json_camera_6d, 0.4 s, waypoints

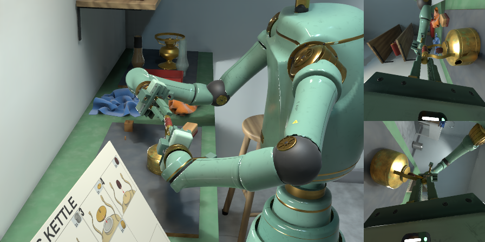R -48 -16 1375, 45 54 -71, 52 -81 -28, 14. L -28 37 1254, -13 -39 91, -35 88 33, 17. Base. Camera 681, 4 -92 -39
{"right": {"position": [-0.048, -0.016, 1.375], "rotation": [0.726, 0.246, 0.642, 0.521, -0.806, -0.280], "gripper": 0.014}, "left": {"position": [-0.028, 0.037, 1.254], "rotation": [0.929, 0.275, 0.249, -0.347, 0.880, 0.325], "gripper": 0.017}, "base": [0.000, 0.000, 0.000]}

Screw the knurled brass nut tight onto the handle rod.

{"right": {"position": [-0.048, -0.016, 1.375], "rotation": [0.726, 0.247, 0.641, 0.521, -0.807, -0.279], "gripper": 0.000}, "left": {"position": [-0.027, 0.038, 1.252], "rotation": [0.889, -0.454, -0.065, 0.439, 0.801, 0.407], "gripper": 0.000}, "base": [0.000, 0.000, 0.001]}
